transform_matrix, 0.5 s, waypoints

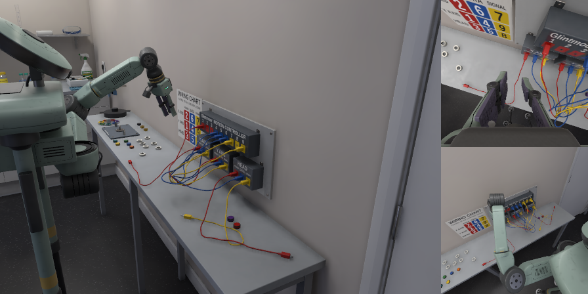R 621 303 309, 36 15 -92, 38 -92 0, 28. Base. Camera 212 -1123 678, 39 86 -34, 91 -41 1
matrix: 0.852 0.382 0.358 0.621 0.352 -0.924 0.148 0.303 0.388 0.000 -0.922 0.309; gripper: 0.028
base: 0.000 0.000 0.000

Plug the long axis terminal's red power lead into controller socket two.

matrix: 0.528 0.819 0.223 0.541 0.756 -0.573 0.316 0.408 0.387 0.002 -0.922 0.268
